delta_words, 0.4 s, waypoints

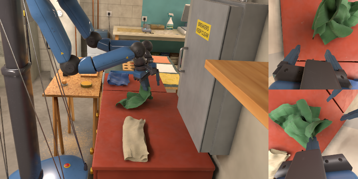R 93 494 1167, 26 94 22, 62 -34 71, 2. L 127 538 1324, 15 90 -40, -96 23 16, 88. Base. Camera 1530, 2 40 92, 100 -6 0

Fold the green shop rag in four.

R left 4 up 6 tipnear 1 ccw 3 tipright 1 close 2 L right 8 up 2 near 2 cw 1 open 3 B500500500
